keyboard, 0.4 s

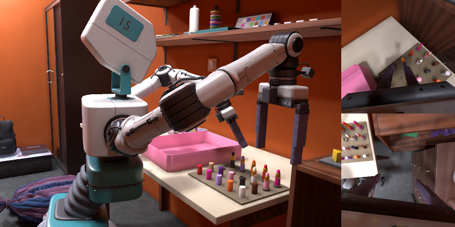R 270 216 721, 0 100 0, 30 0 -95, 128. L 299 323 1178, 49 87 0, 0 0 -100, 35. Base. Camera 463, 0 17 98, 100 -2 0

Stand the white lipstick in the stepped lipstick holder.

L> d18 f25 s83 e6 l1
